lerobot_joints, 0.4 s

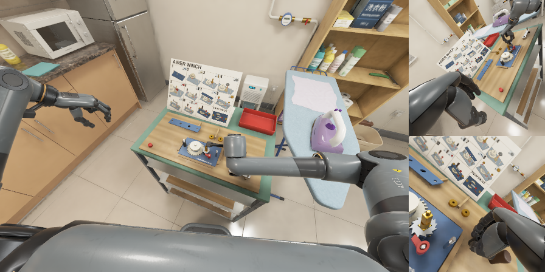R joints 51 52 -85 123 19 -84 107, 488 -84 43, -1 1 -100, 97 -25 -1, 9, tips 16 33 123, 24 57 125, 6 60 124, -13 41 59. L joints -5 62 28 114 91 -89 -32, 459 441 233, 0 0 -100, -71 71 0, 38, tips 17 -19 124, 26 -74 125, 6 -74 124, -13 -40 67. Torso joints 728. Camera 125 6 615, 61 5 -79, 8 -100 0
{"right_j1.pos": 50.7, "right_j2.pos": 52.1, "right_j3.pos": -84.9, "right_j4.pos": 122.9, "right_j5.pos": 18.5, "right_j6.pos": -83.6, "right_j7.pos": 107.2, "right_grip.pos": 10, "right_thumb_x.pos": 16.3, "right_thumb_y.pos": 33.0, "right_thumb_z.pos": 123.2, "right_index_x.pos": 24.4, "right_index_y.pos": 57.5, "right_index_z.pos": 124.9, "right_middle_x.pos": 5.6, "right_middle_y.pos": 60.5, "right_middle_z.pos": 124.3, "right_ring_x.pos": -13.3, "right_ring_y.pos": 41.0, "right_ring_z.pos": 59.4, "left_j1.pos": -5.1, "left_j2.pos": 61.5, "left_j3.pos": 28.4, "left_j4.pos": 113.5, "left_j5.pos": 90.8, "left_j6.pos": -89.0, "left_j7.pos": -31.6, "left_grip.pos": 40, "left_thumb_x.pos": 16.6, "left_thumb_y.pos": -19.5, "left_thumb_z.pos": 123.5, "left_index_x.pos": 26.0, "left_index_y.pos": -74.0, "left_index_z.pos": 124.8, "left_middle_x.pos": 5.6, "left_middle_y.pos": -74.2, "left_middle_z.pos": 124.4, "left_ring_x.pos": -13.1, "left_ring_y.pos": -40.3, "left_ring_z.pos": 66.6, "t1.pos": 727.9}

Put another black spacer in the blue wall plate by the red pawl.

{"right_j1.pos": 53.3, "right_j2.pos": 54.0, "right_j3.pos": -83.1, "right_j4.pos": 126.6, "right_j5.pos": 22.3, "right_j6.pos": -86.0, "right_j7.pos": 106.7, "right_grip.pos": 0, "right_thumb_x.pos": 17.9, "right_thumb_y.pos": 43.4, "right_thumb_z.pos": 120.1, "right_index_x.pos": 23.5, "right_index_y.pos": 51.9, "right_index_z.pos": 123.0, "right_middle_x.pos": 5.6, "right_middle_y.pos": 55.4, "right_middle_z.pos": 122.4, "right_ring_x.pos": -13.4, "right_ring_y.pos": 42.6, "right_ring_z.pos": 56.2, "left_j1.pos": -5.1, "left_j2.pos": 61.6, "left_j3.pos": 28.4, "left_j4.pos": 113.5, "left_j5.pos": 90.8, "left_j6.pos": -89.1, "left_j7.pos": -31.6, "left_grip.pos": 39, "left_thumb_x.pos": 16.8, "left_thumb_y.pos": -19.9, "left_thumb_z.pos": 123.8, "left_index_x.pos": 25.9, "left_index_y.pos": -74.2, "left_index_z.pos": 124.8, "left_middle_x.pos": 5.6, "left_middle_y.pos": -74.0, "left_middle_z.pos": 124.7, "left_ring_x.pos": -13.1, "left_ring_y.pos": -40.3, "left_ring_z.pos": 66.7, "t1.pos": 727.3}
